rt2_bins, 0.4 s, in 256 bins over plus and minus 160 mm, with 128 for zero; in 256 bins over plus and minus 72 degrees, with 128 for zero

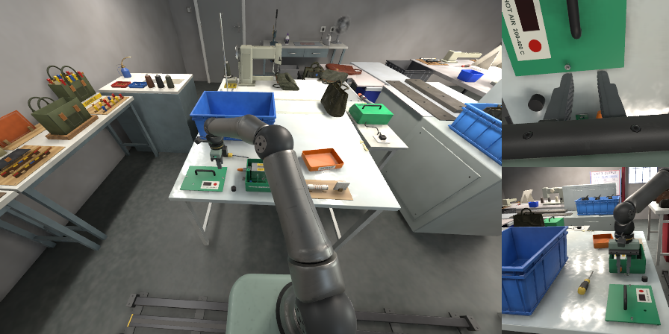R 616 324 90, 0 0 -100, 100 -3 0, 25. Base. Camera 13 152 704, 69 2 -72, 2 -100 0

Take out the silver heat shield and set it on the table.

0 131 56 139 128 128 128 197 128 128 128
